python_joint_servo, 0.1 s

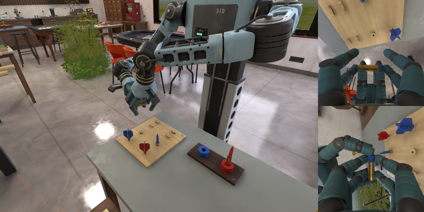R joints 14 35 -26 100 -86 53 -63, 489 -60 145, 27 89 -36, -12 -34 -93, 8, tips 19 -11 131, 19 13 131, -19 13 131, -19 -12 131. L joints 85 15 -97 76 100 -68 -138, 495 -36 143, -8 -30 -95, 96 -27 1, 45, tips 19 31 131, 19 -31 131, -19 -33 131, -19 33 131. Torso joints 745. Base. Camera 828 403 487, -59 -61 -53, -71 70 -2
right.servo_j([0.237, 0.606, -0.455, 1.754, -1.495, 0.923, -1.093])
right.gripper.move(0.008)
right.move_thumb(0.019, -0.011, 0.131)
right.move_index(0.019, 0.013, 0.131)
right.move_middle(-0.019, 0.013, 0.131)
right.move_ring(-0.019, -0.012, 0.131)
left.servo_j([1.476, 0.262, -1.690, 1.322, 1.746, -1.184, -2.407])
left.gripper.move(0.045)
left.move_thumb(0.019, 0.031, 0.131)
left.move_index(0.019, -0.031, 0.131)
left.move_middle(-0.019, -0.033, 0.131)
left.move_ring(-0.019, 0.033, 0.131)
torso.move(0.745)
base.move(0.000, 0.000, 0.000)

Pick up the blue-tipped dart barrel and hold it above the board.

right.servo_j([0.236, 0.607, -0.454, 1.754, -1.495, 0.923, -1.094])
right.gripper.move(0.000)
right.move_thumb(0.019, 0.005, 0.123)
right.move_index(0.019, -0.011, 0.117)
right.move_middle(-0.019, -0.010, 0.118)
right.move_ring(-0.019, 0.013, 0.117)
left.servo_j([1.477, 0.264, -1.689, 1.324, 1.746, -1.184, -2.407])
left.gripper.move(0.046)
left.move_middle(-0.019, -0.009, 0.125)
left.move_ring(-0.019, 0.008, 0.124)
